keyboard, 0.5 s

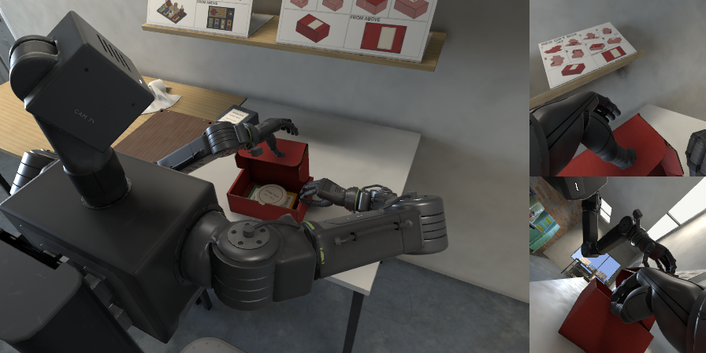R 56 737 671, -69 67 29, -61 -75 26, 0, tips 13 38 102, 18 50 106, 3 51 106, -11 49 102, -24 43 92. L 17 596 758, 56 81 17, -50 49 -71, 56, tips 12 -4 103, 18 -72 105, 3 -73 105, -10 -73 102, -23 -75 92. Base. Camera 817, -5 69 73, 100 8 0

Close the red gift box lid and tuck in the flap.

L> d1 f14 k14 j10 x1 thumb 0 -2 0
